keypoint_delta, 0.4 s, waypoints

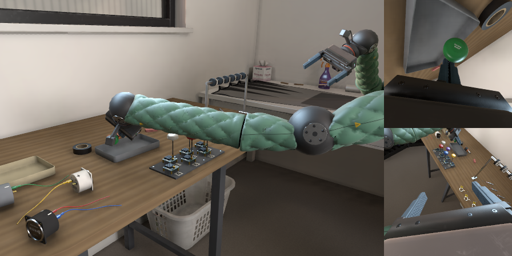R 458 144 1085, -82 53 -22, -47 -38 80, 110. L -233 348 977, -23 64 74, -79 -56 24, 3. Camera 414, 1 31 95, 100 -2 0

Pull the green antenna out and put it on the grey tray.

R500500500 L500514498503502498496497501
